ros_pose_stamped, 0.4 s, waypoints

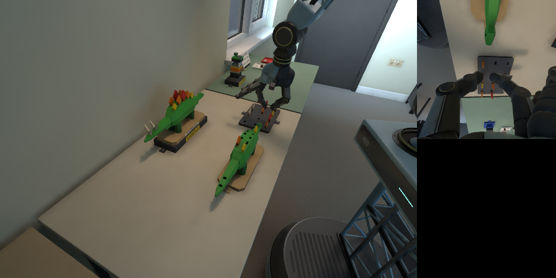R 428 -300 145, 2 -16 -99, 94 -34 8, 12, tips 0 -19 175, 30 125 157, 0 17 178, -30 122 159. Base. Camera 586 510 569, 8 -79 -61, -99 -12 2
pose: {position: {x: 0.4283, y: -0.3004, z: 0.1448}, orientation: {x: 0.819, y: 0.568, z: -0.038, w: 0.074}}
gripper: {position: 0.0122}
thumb: {thumb_x: 0.0000, thumb_y: -0.0188, thumb_z: 0.1754}
index: {index_x: 0.0303, index_y: 0.1248, index_z: 0.1567}
middle: {middle_x: 0.0000, middle_y: 0.0167, middle_z: 0.1781}
ring: {ring_x: -0.0303, ring_y: 0.1223, ring_z: 0.1592}
base: {forward: 0.0000, left: 0.0000, turn_left: 0.000}

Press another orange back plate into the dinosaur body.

pose: {position: {x: 0.4173, y: -0.3269, z: 0.0720}, orientation: {x: 0.817, y: 0.569, z: -0.049, w: 0.082}}
gripper: {position: 0.0129}
thumb: {thumb_x: 0.0000, thumb_y: -0.0193, thumb_z: 0.1755}
index: {index_x: 0.0303, index_y: 0.1247, index_z: 0.1568}
middle: {middle_x: 0.0000, middle_y: 0.0170, middle_z: 0.1782}
ring: {ring_x: -0.0303, ring_y: 0.1254, ring_z: 0.1561}
